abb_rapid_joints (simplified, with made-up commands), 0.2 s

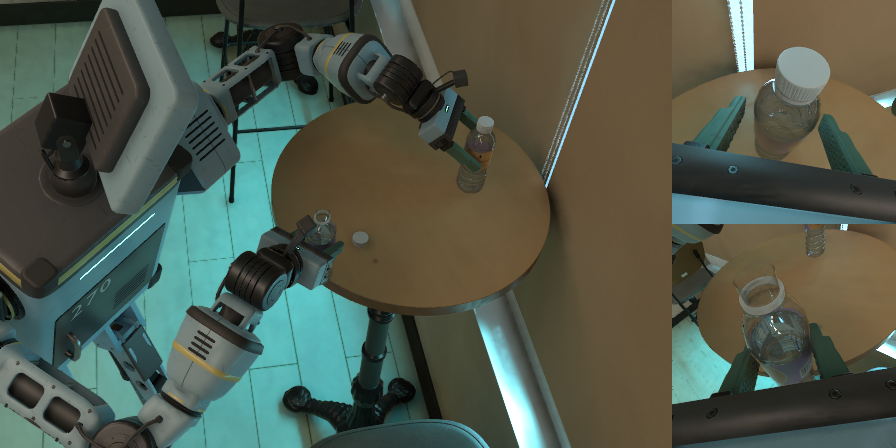R joints 92 1 -60 98 -100 57 -2, 383 222 1221, -3 90 -44, 100 3 0, 49. L joints -37 84 73 109 -117 63 33, 481 597 1203, 79 26 -56, 30 -95 -2, 78. Torso joints 482. Camera 872 -575 2379, -33 56 -77, 82 57 6
T_ROB_R: MoveAbsJ [92.2,0.7,-59.5,97.9,-99.8,57.4,-1.6], v10, fine, tool0;
T_ROB_R: g_MoveTo 48.8;
T_ROB_L: MoveAbsJ [-36.7,83.7,73.0,109.5,-116.6,62.8,33.1], v10, fine, tool0;
T_ROB_L: g_MoveTo 77.7;
Set_torso [482.0];

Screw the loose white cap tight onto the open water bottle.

T_ROB_R: MoveAbsJ [92.4,0.7,-59.4,98.0,-99.8,57.6,-1.3], v10, fine, tool0;
T_ROB_R: g_MoveTo 47.1;
T_ROB_L: MoveAbsJ [-38.4,80.8,79.3,114.0,-115.1,67.6,32.6], v150, fine, tool0;
Set_torso [480.9];
